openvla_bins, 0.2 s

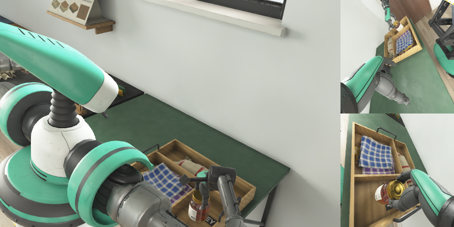R 108 284 1043, -4 85 52, -13 -52 85, 48, tips 16 15 125, 23 79 125, 6 77 125, -10 43 56, -22 42 51. L -308 -8 1268, 2 79 62, -87 -29 40, 71, tips 15 12 123, 15 -104 124, 6 -44 74, -10 -40 66, -21 -39 60. Base. Camera 888, 5 -85 -52

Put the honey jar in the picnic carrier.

127 131 130 128 128 128 88 128 128 128 128 128 128 128 128 128 128 128 128 128 128 128 128 128 128 128 128 128 189 128 128 128 128 128 128 128 128 128 128 128 128 128 128 128 128 128 128
